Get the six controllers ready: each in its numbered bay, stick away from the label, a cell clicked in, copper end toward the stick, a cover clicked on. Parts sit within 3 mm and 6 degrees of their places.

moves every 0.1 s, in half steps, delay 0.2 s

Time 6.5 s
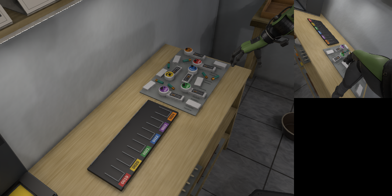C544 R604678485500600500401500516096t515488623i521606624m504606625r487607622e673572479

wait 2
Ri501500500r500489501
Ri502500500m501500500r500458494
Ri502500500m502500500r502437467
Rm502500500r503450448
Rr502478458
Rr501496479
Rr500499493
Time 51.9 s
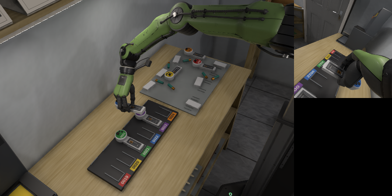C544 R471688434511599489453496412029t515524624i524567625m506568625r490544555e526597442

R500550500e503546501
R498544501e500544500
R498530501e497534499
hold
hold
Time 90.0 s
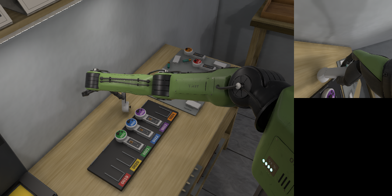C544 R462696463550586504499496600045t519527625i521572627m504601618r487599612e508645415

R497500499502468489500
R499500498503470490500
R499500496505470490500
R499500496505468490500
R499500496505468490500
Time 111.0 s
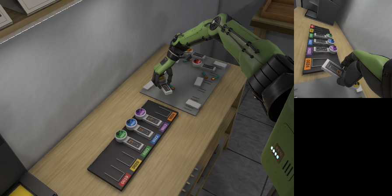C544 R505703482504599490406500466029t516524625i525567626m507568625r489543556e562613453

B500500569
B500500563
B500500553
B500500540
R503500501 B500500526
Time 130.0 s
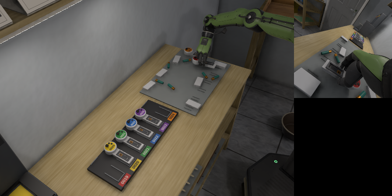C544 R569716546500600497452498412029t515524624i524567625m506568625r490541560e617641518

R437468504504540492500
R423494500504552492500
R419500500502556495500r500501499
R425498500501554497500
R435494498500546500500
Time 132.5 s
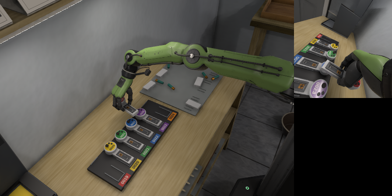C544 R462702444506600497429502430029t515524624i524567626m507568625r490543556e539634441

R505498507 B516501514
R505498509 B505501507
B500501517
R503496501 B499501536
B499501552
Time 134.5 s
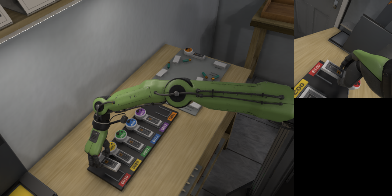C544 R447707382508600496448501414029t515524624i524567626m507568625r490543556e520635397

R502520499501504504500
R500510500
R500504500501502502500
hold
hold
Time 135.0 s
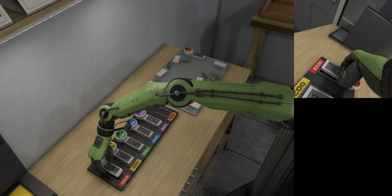C544 R448716382506600496444501417029t515524624i524567626m507568625r490543556e521637399

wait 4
R500496500
hold
hold
hold
R502502499
R502504499501500502500
R502508499501500504500
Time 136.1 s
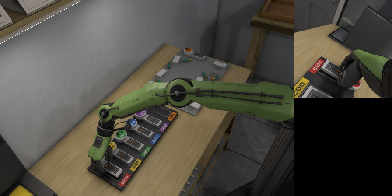C544 R448716382506600496443501418029t515524624i524567626m507568625r490543556e521637399

R502512499501500504500
R502512499501498504500
R499512498501498504500
hold
R500506500
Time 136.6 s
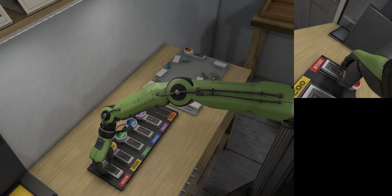C544 R449718382504600497444500417029t515524624i524567626m507568625r490543556e522638400

hold
hold
hold
R500502500t501512497i499493498m500495498
Rt499500500i500499500m500499500
R500502500502500499500t500499500i500502500m500502500
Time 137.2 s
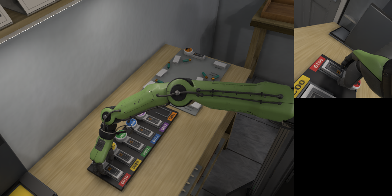C544 R448719382503600498444500417029t515524624i524567626m507568625r490543556e522638400

Rt500498500i500503500m500503500
Rt500497500i500504500m500504500
Rt500493500i500510500m500507500r500499502
Rt500495500i499510500m500506500r500498506
Ri499505500r500497507
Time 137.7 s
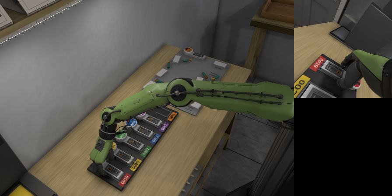C544 R448720382503600498444500417034t515521624i524569626m507570625r490543556e522638400

Rr500498506
Rr500499504
R500494500
R498486501499498498500r500500502
R494464500499496496500
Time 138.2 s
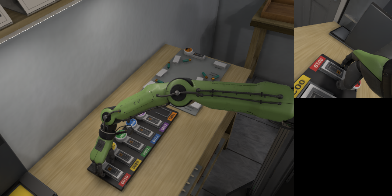C544 R448720382503600498444500417047t515516624i524578626m507577626r490540564e522638400

R488438502498496494500
R496430506498486494500i500499500
R516442513501468497500
R536466517500454500500
R549486518498448501500
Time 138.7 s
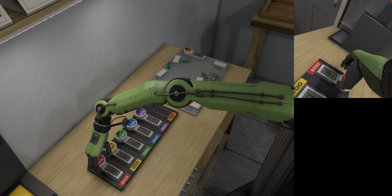C544 R447708383506600497449501414047t515516624i523578626m507577626r490540566e520636397

R549496518496450501500
R544498516494456502500
R534498511494468502500
R524498506496478501500
R514498503497488499500
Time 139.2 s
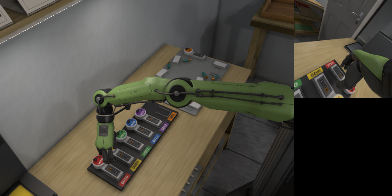C544 R458703387505600498490498400046t515516624i523577626m507577626r490540566e520636398

hold
hold
hold
B498500499
B492500496
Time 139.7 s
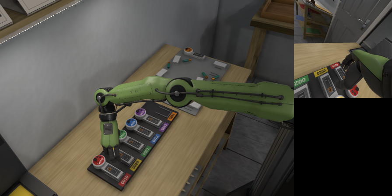C544 R461703388505600496501496400046t515516624i523577626m507577626r490540566e521637399

B482500491
R501498504500500500500 B473500486
B464501481
B456501477
R501500504 B449501475
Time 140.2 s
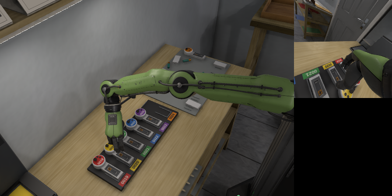C544 R464703399505600497498497400046t515516624i523577626m507577626r490540566e524636408

B443501471
B439502467
R503498503 B435502464
B432502464
B430502463
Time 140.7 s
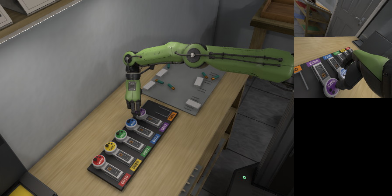C544 R481703450505600496486497401046t515516624i523577626m507577626r490540566e540636447

B431502462
R500500500 B432502463
B435502465
B438502466
B444502469
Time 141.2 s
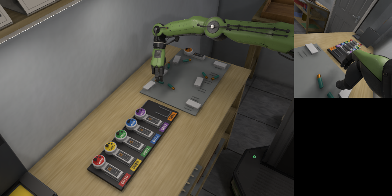C544 R510703507504600495473497404046t515516624i523577626m507577626r490540566e567637495

B450502473
B457501478
B465501483
R496500495 B474501487
R496500495 B483501491
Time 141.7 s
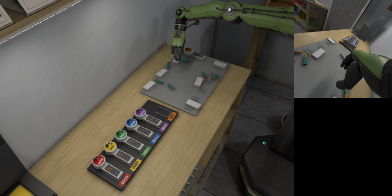C544 R534703544503600495463496407046t515516624i523577626m507577626r490540566e593637530

B492501496
B499501490
B501501475
R503500501 B500501458
B500501452
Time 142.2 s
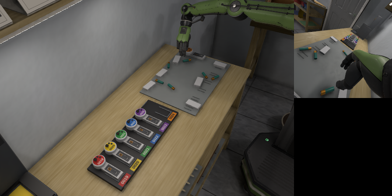C544 R543703555503600495459497409046t515516624i523577626m507577626r490540566e601636539

B500501460
B500501478
hold
R496498495
R497500499
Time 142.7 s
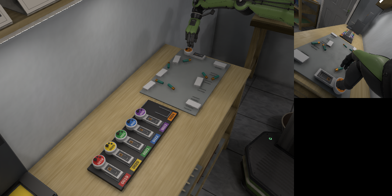C544 R557703576503600494448496415046t515516624i523577626m507577626r490540566e613637552

hold
hold
hold
R504508499 B500500500
R509522501500502500500
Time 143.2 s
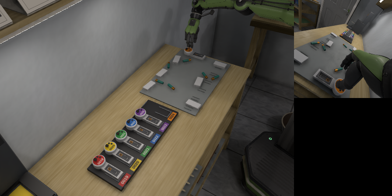C544 R556703575503600494448497415046t515516624i523577626m507577626r490540566e612636552

R516540503502502499500
R520554501504504501500
R515560499505504502500
R508554499506504504500
R503540501506504504500
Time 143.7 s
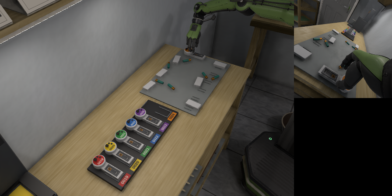C544 R559713575502600496446498416046t515516624i523577626m507577626r490540566e615638554

R500524500505502502500
R499514498503502501500
R500506500
R500502500501500502500
hold
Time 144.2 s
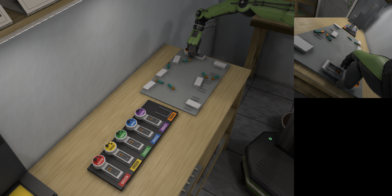C544 R560721575500600500444500417046t515516624i523577626m507577626r490540566e617640555

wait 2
Rt500505500i500493500m499495500
hold
Rt500505500i500493500m500495500
Rt500504500i500493500m500495500
Rt500504500i500498499m500495500
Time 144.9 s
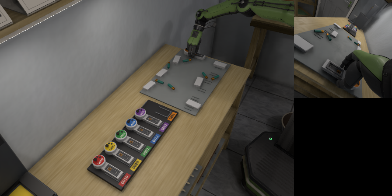C544 R560721575499600500444500417039t515519624i524572626m506573626r490540566e618640555

Rt500504500i500499499m500494500
Rt500501500i500497500m500499500
Rt501508498i499493499m500496498r500500499
Rt501516496i499489498m500493497r500500497
Rt502523494i499487496m500490496
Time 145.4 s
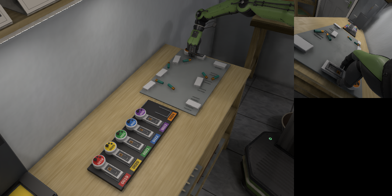C544 R560721575499600500444500417032t515522625i524568626m506568626r490540566e618640555

R500496500t502522494r500500497
R500488500497500499500t502522494m499490496r500500497
R496472501497498499500
R493454505495496498500r500500497
R485434505495498498500
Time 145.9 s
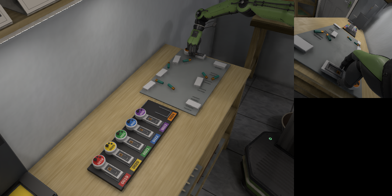C544 R560721575500600500444500417029t515523624i524566626m507567625r490540563e617640555

R472416506497504497500r500501497
R447428494500518494500
R416464469502538493500
R407492455502546493500r500501498
R416498456501544496500
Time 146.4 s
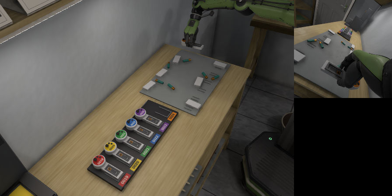C544 R555705577502600496443498418029t515523624i524566625m506567625r490541558e612636552

R436498466499534498500
R459498476500522500500
R478498487501512502500
hold
R497500499
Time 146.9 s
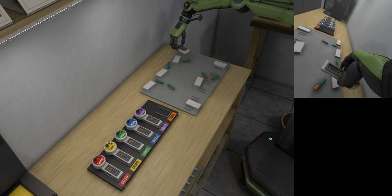C544 R534702566506600495417502444029t515523624i524566625m506567625r490542556e606630547

hold
hold
B501500504
B503500514
B506500530
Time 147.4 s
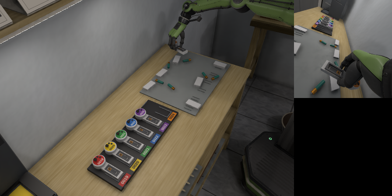C544 R532702565505600495416502445029t515523624i524566625m506567625r490542556e605630547

R498498494t503523494i498488497m500490497r500501500 B510500545
B513501556
R498498494 B515501564
B515501568
R501498497 B515501569
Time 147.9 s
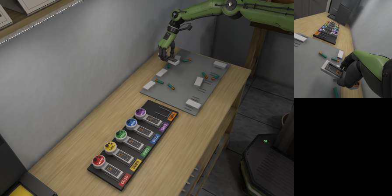C544 R517702540506600496424502435029t515523624i524566626m507567625r490543556e592630531

B515501567
B514501561
B512501552
R501498504 B508500539
B505500524
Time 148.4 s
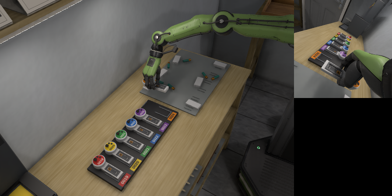C544 R498702484507600498443502418029t515523624i524566626m507567625r490543556e573630495

R503498508 B502500510
hold
hold
hold
hold
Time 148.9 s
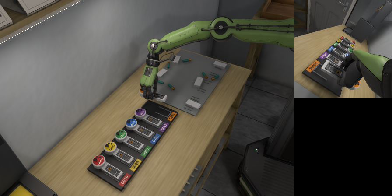C544 R495702467507600498450502414029t515523624i524566626m507567625r490543556e569630483

R506506493499502498500
R510516488496504495500
R516534479496508495500
R519550476496510495500t504522494i498487496
R515550484497510499500
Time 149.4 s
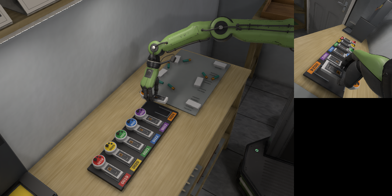C544 R496705465509600496448502415029t515523624i524566626m507567625r490543556e569630483

R506538493499510504500
R501524497502506506500
R500512500
R500504500
hold
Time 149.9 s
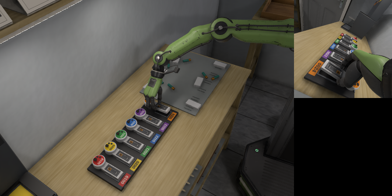C544 R499715462508600495442501419029t517523624i524566626m507567625r490543556e570633486

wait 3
R500500500501500502500t501523493
R500504500501498504500
R502508499504498505500
R502512499505496507500
R502512499505494507500
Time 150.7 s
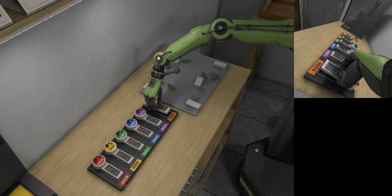C544 R499716462506600496442500419029t516523624i524566626m507567625r490543556e570633486

R500510500504496505500
R499506498
R499504498501498502500
hold
hold
